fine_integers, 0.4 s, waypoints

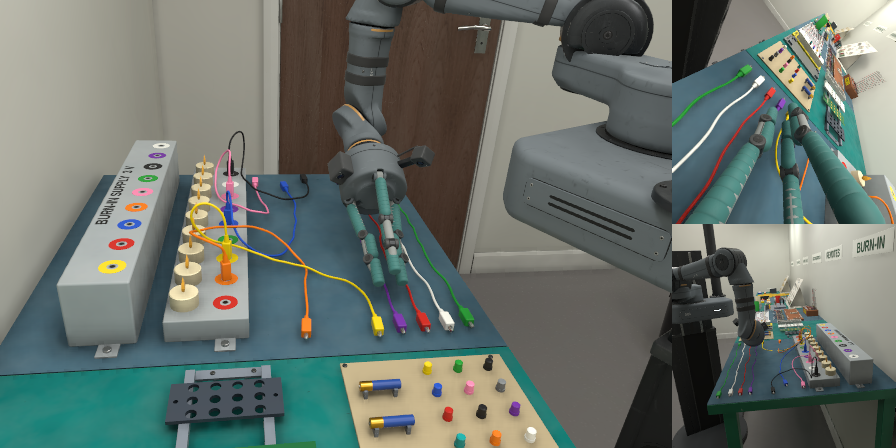R 234 254 44, -81 40 -42, -38 18 91, 21. Base. Camera -219 686 415, 72 -54 -44, -57 -82 6
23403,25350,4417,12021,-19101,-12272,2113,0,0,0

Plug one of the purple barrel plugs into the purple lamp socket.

19143,27271,1943,12049,-19120,-12246,1850,7,-4,-2
